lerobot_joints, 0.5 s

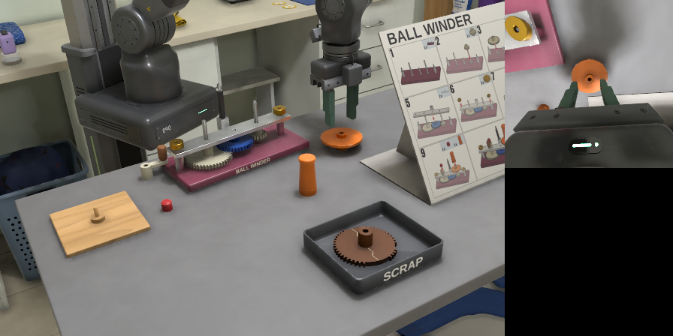R joints -7 46 75 0 59 28, 624 2 72, 0 0 -100, 35 94 0, 42. Torso joints 487. Camera 1176 -895 543, -58 65 -48, 77 63 -7
{"j1.pos": -6.8, "j2.pos": 45.8, "j3.pos": 74.8, "j4.pos": -0.1, "j5.pos": 59.1, "j6.pos": 27.6, "grip.pos": 38, "t1.pos": 486.8}

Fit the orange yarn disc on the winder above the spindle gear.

{"j1.pos": -6.9, "j2.pos": 47.7, "j3.pos": 75.0, "j4.pos": 0.0, "j5.pos": 57.3, "j6.pos": 25.7, "grip.pos": 38, "t1.pos": 486.9}
